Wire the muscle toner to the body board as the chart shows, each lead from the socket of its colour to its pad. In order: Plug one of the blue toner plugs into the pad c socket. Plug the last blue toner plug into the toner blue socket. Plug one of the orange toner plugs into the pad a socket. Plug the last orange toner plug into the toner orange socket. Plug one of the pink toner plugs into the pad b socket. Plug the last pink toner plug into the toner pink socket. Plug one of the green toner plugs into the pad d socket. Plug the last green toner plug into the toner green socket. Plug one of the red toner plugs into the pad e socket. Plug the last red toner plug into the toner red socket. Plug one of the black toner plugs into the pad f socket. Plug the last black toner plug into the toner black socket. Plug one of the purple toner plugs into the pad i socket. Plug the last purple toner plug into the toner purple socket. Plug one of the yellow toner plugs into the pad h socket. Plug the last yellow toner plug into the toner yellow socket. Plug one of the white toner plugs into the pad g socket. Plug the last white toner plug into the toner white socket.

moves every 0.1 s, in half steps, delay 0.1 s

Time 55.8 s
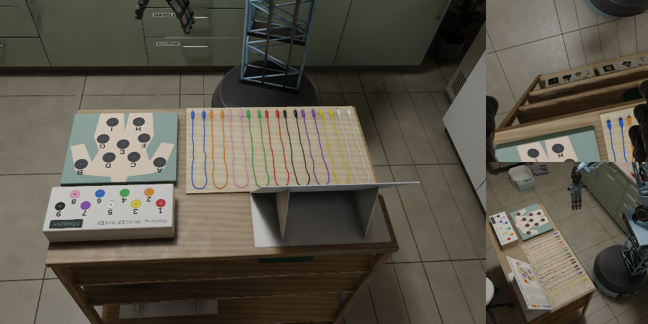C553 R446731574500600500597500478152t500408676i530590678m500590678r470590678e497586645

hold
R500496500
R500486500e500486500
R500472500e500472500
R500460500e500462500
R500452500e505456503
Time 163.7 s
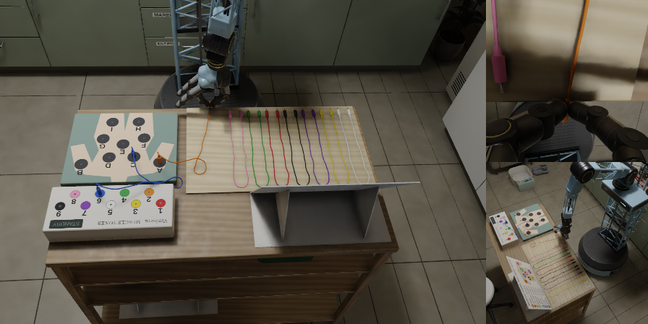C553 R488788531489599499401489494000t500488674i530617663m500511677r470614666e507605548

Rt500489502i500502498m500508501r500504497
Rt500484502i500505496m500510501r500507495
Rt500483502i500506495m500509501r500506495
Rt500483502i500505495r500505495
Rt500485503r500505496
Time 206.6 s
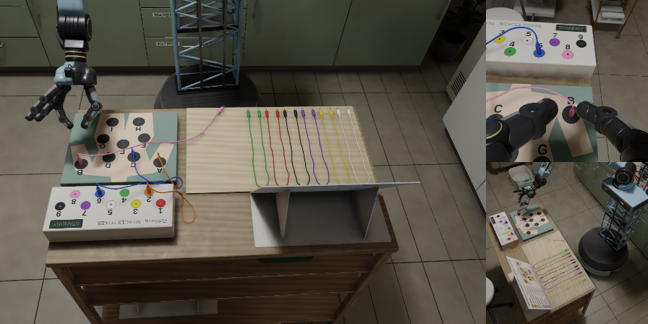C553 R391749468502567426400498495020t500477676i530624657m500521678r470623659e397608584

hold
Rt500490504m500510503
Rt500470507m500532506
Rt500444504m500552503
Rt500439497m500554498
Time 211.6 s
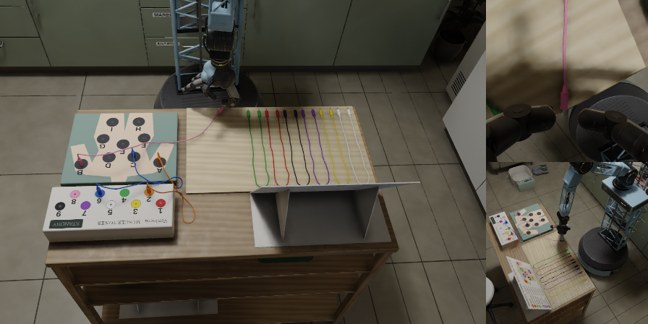C553 R496780524500600500414499551022t500476658i530624657m500521660r470625657e497597550

R505514503
R505510503
R503508504
hold
R500502500
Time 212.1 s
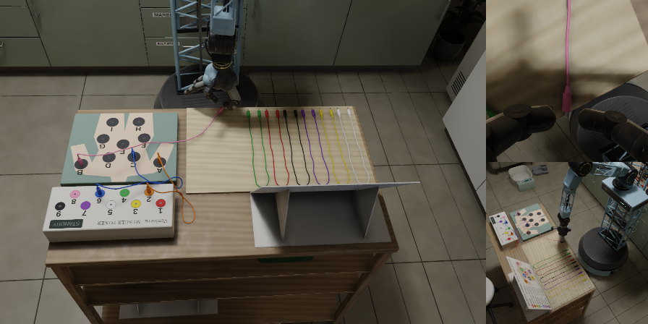C553 R498783525500600500414500551022t500476658i530624657m500521660r470625657e498600549

hold
hold
R500508502
R500518502500500498500
R501528504
R499534504
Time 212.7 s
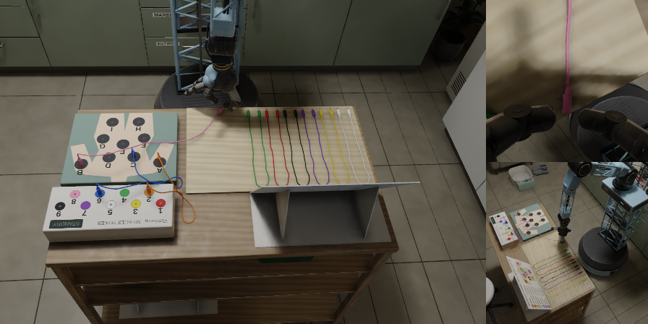C553 R498786525500600500414500551022t500476658i530624657m500521660r470625657e497604547

R500530502
R500522500500502500500
R500514500
R500510500
hold
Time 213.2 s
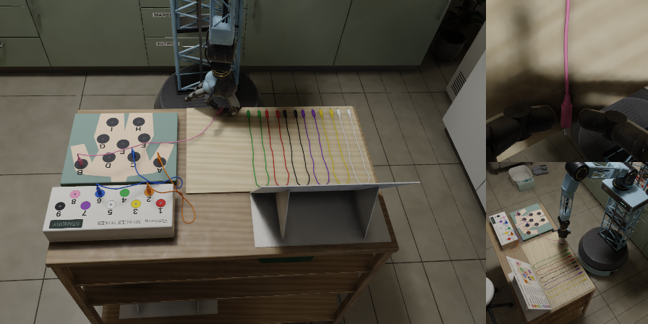C553 R498792526500600500414500552022t500476658i530624657m500521660r470625657e497609545

hold
Rt500502500m500498500
Rt500505500m500495500
hold
Rt500504500m500495500
Rt500504500m500495500
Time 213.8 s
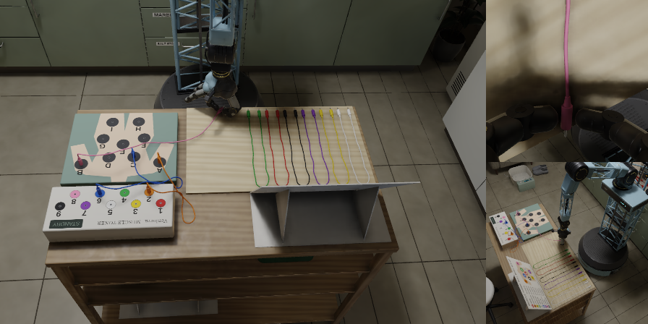C553 R498793526500600500414500552014t500480658i530624657m500517660r470625657e496609545

Rm500495500
Rt500504500m500495500
Rt500504499m500495500
Rt500500499m500498499r500499501
Rt500502498i500495505m500496497r500494505
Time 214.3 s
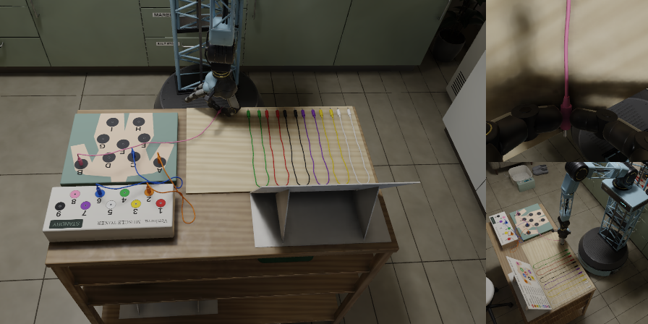C553 R498792526500600500414500552006t500483659i530624657m500513661r470625657e496609545

Ri500493506r500493506
R500496500t500504498i500493506m500495497r500492506
R500492500i500492506r500492506
R498486502i500492506r500492506
R498482502i500492506r500492505
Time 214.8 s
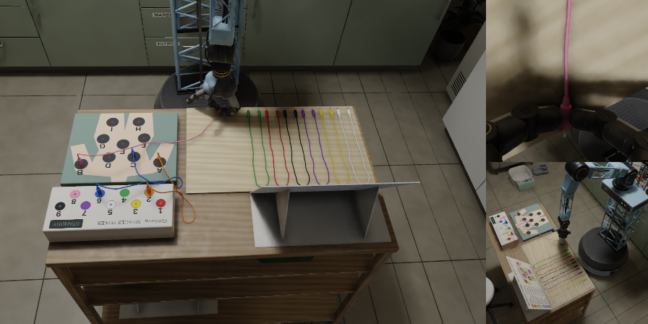C553 R498791526500600500414500552005t500483658i530616664m500512660r470615664e496608545

R500480500i500492505r500492505
R502480498i500494504r500492505
R500484500
R500490500i500495503r500494504
Ri500497502r500495503
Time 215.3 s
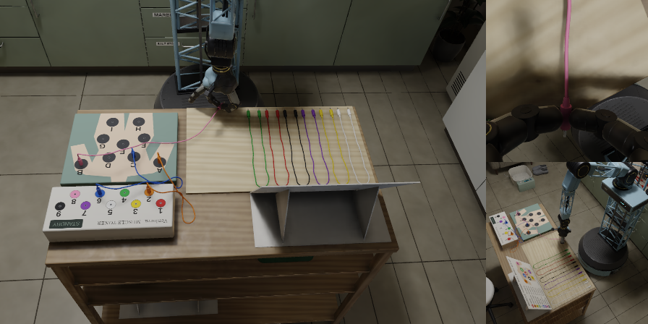C553 R498787526500600500414500552005t500483658i530607671m500512660r470605671e497604547

R500498500
hold
hold
R492494501500498500500
R482488501500494500500
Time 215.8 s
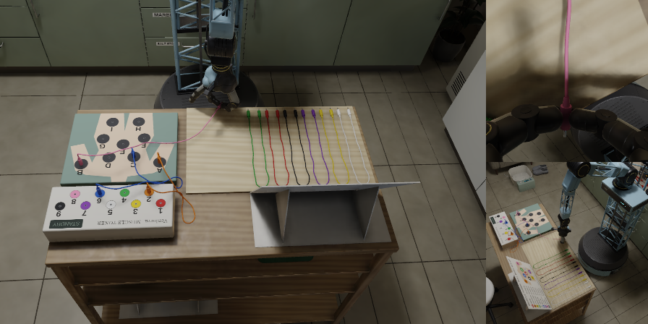C553 R497786526500600500414500551005t500483658i530604672m500512660r470600674e496603547

R466478502500492500500
R450470502500490500500
R436462502500486500500
R423454502500482500500e422458521
R415448504500480500500e415452528
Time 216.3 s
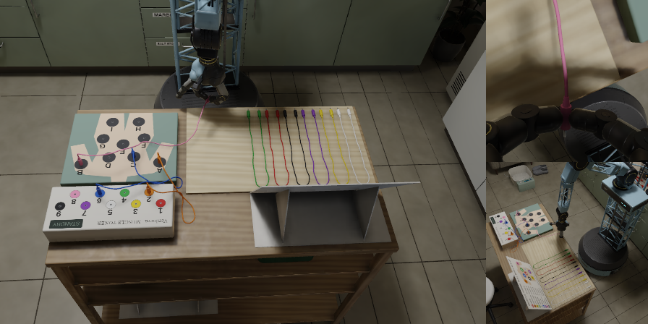C553 R482777527500600500408500540005t500483658i530604673m500512660r470600674e482595551

R409448503500480500500e418456532
R410456507502480500500
R409468511502480500500
R405480515502482500500
R404492518500482500500
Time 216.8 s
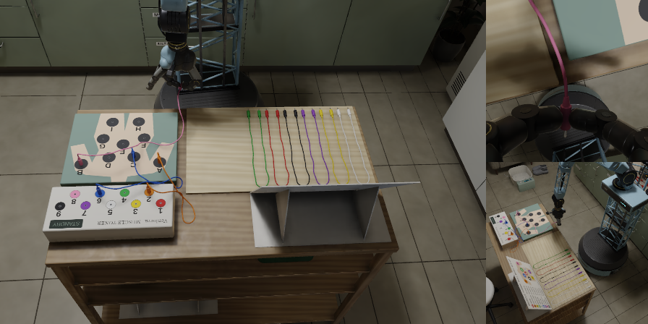C553 R457766529500600500402500522005t500483658i530604672m500512660r470600674e460586560

R402506522500482500500
R401516526500484500500
R401520526500484500500
R401522526500484500500
R407524527498484500500
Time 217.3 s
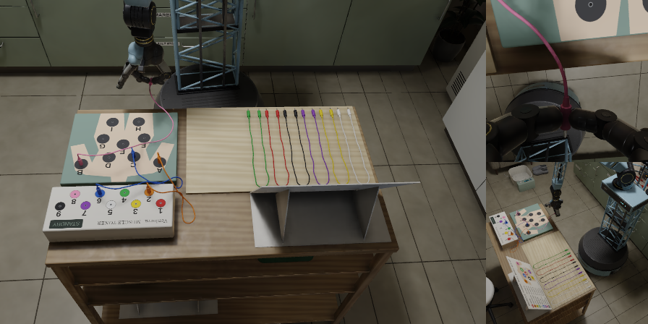C553 R433770536500600500400500507005t500483658i530604672m500512660r470600674e442588564

R413528524494486501500
R426534520488488502500
R440542516484490501500
R455550509478494500500
R466556505471498499500
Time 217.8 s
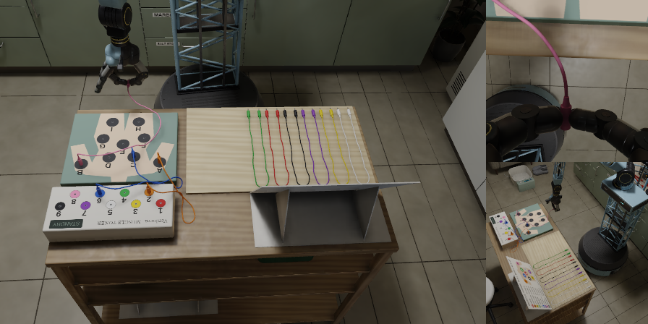C553 R412779541500600491400500495005t500483658i530604672m500512660r470600674e420596571

R476562504465500498500e422566521
R482566501463500498500e422580521
R488570500463500498500e421592525
R490572500463500498500e420602531
R490574500467502497500e426610532
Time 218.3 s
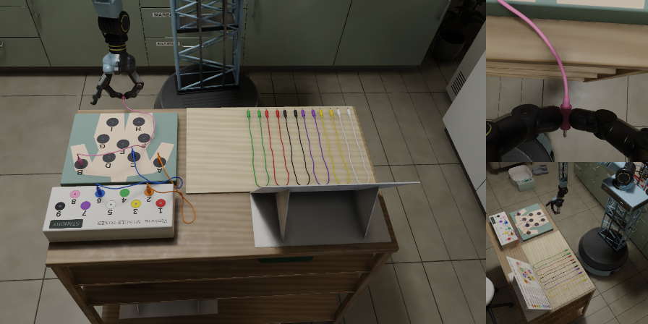C553 R406797541502592461400500493005t500483658i530604672m500512660r470600674e400616577

R491580497471502497500e436616531
R493588497477502498500e453618522
R498594498486500498500e470616513
R499596496492500499500e485610505
R501594496
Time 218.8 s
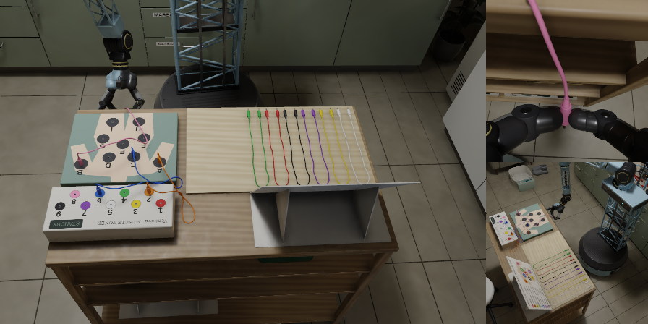C553 R404823539504582443400500493004t500484658i530604673m500512660r470600674e384652584

R501588496
R501580496
R501570496
R501560496
R501552496e512552496
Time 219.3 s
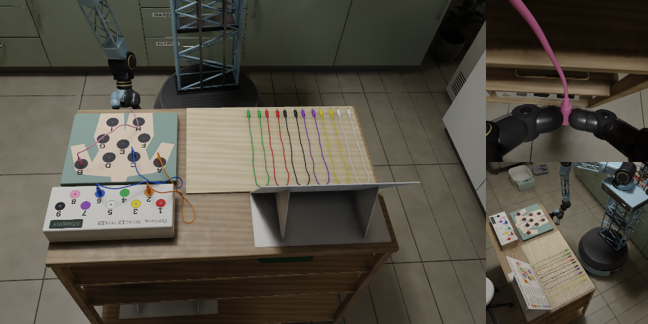C553 R404843538504582443400500494004t500484658i530604672m500512660r470600674e385670584

R501548496e513550496
R501540496e510540498
R500532498e508532499
R500520498
R502512498
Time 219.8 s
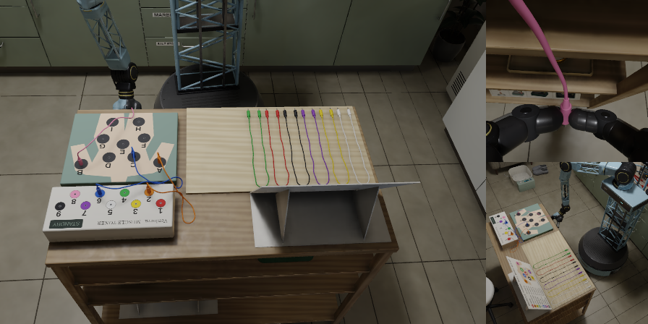C553 R404854537504582443400500494004t500484658i530604672m500512660r470600674e387683584

R502506500
hold
hold
R500500500t500502499i500501499m500496499
Rt500497504i500504497m500502504r500504498
Rt500471520i500511493m500530520r500512493
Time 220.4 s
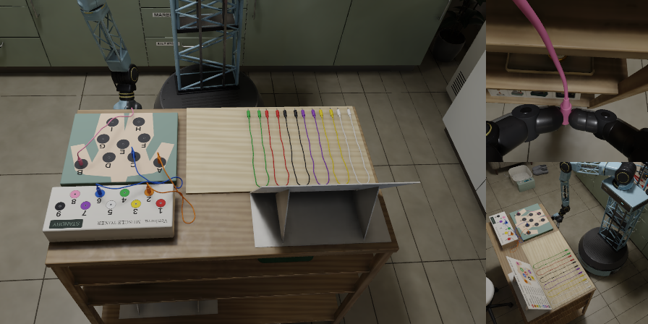C553 R404855537504582443400500494004t500484658i530604672m500512660r470600674e387684584

Rt500445522i500515490m500554521r500516490
Rt500435514i500514489m500567513r500519486
Rt500449502i500511491m500549501r500514489
Ri500505496m500526497r500510492
Ri500505496m500514497
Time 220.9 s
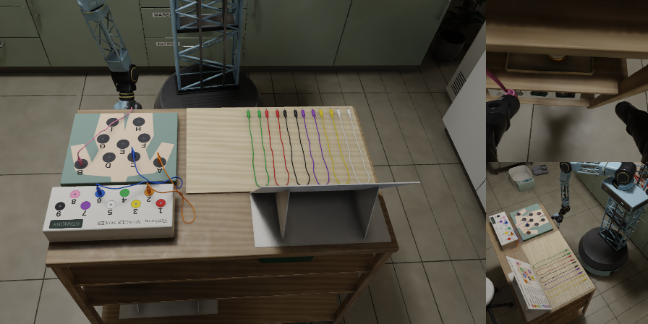C553 R404855537504582443400500494138t500419679i530620661m500580680r470622659e387684584

Rt500494498i500503497m500508498
Rt500495499i500502498
Rt500494498i500502498
Rt500497499i500504496
hold
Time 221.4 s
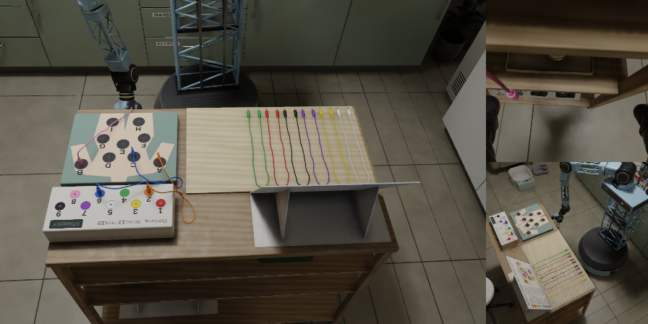C553 R404855537504582443400500494152t500408676i530622660m500590678r470625657e387684584

hold
Ri500504496
hold
hold
hold
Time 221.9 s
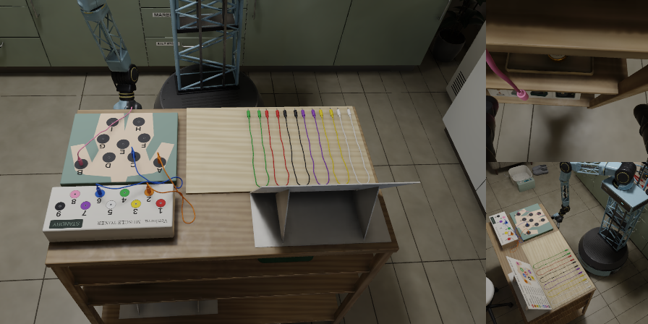C553 R404855537504582443400500494152t500408676i530622659m500590678r470625657e387684584

hold
hold
hold
hold
hold
